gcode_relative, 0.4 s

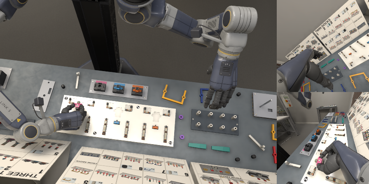R 363 19 51, -67 0 -74, 0 100 0, 12, tips 15 22 124, 16 56 126, 6 43 74, -10 41 66, -21 40 59. L 309 480 281, 0 0 -100, -100 0 0, 96, tips 15 12 123, 21 -106 124, 4 -106 125, -13 -107 122, -28 -104 102. Base. Camera 628 273 1006, -36 -2 -93, -12 99 2

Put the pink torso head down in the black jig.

T1 G91 G1 X0.4 Y0.0 Z10.4 A0.0 B0.0 C0.0 S0.0
T1 M100 (thumb) 1.2 18.9 -4.8
T1 M100 (index) 1.8 -13.9 -6.6
T1 M100 (middle) 0.0 0.3 -2.7
T1 M100 (ring) 0.0 0.0 -3.2
T1 M100 (little) 0.4 0.0 -2.3
